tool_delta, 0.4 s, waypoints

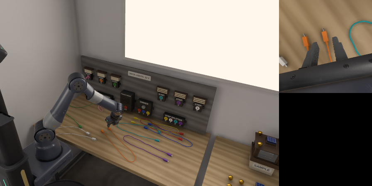R -172 978 1244, -28 88 37, 79 -1 62, 33. Base. Camera 1037, 2 49 87, 100 -4 0

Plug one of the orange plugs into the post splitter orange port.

R495498549499500502493 B500500500
